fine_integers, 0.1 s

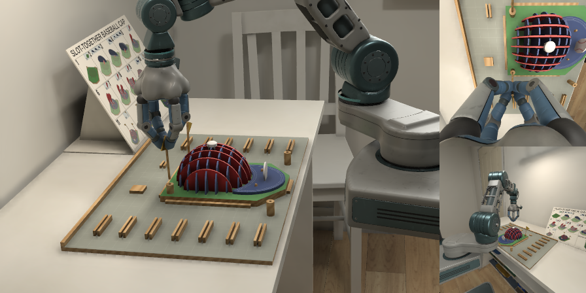R 530 181 902, 0 0 -100, -83 55 1, 0, tips 0 -8 156, 8 0 157, 0 11 158, -12 0 158. Base. Camera -162 1407 1426, 39 -84 -36, -91 -41 -5
53003,18132,90249,14844,-27681,-87,14,0,-831,15634,759,0,15686,0,1083,15776,-1150,0,15768,0,0,0

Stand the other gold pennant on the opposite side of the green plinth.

53019,18156,90225,14821,-27701,-80,0,0,-376,15393,-173,0,15162,-50,-242,15052,350,0,14868,4,1,-1
